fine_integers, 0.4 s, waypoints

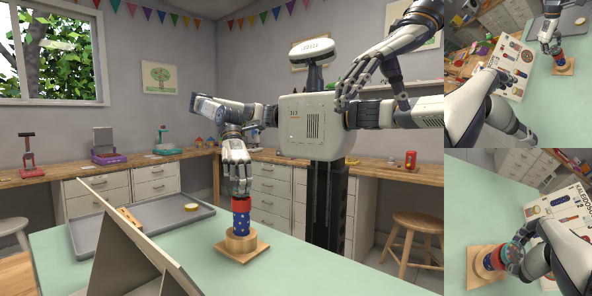R 543 25 190, 0 -1 -100, 57 82 -1, 39, tips 15 19 124, 23 73 125, 6 73 125, -10 43 56, -22 42 51. L 499 322 403, 0 0 -100, -66 75 0, 96, tips 15 12 123, 21 -106 124, 4 -106 125, -13 -107 122, -28 -104 102. Base. Camera 1016 450 389, -68 -72 -14, -73 69 -2
54327,2514,18964,9364,29985,-111,3856,1507,1930,12416,2341,7268,12518,566,7304,12507,-1007,4313,5582,-2202,4184,5058,49857,32213,40294,-11126,29346,-12,9600,1510,1200,12308,2106,-10566,12423,400,-10619,12530,-1251,-10691,12154,-2811,-10438,10221,0,0,0

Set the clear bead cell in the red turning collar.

54317,2486,18813,9360,29978,-68,2360,1807,6030,10816,2146,5093,11899,566,5231,11739,-1036,4251,5608,-2165,4185,5050,49831,32198,40310,-11127,29345,-16,9600,1510,1200,12308,2106,-10566,12423,401,-10619,12530,-1251,-10691,12154,-2811,-10438,10221,0,3,0
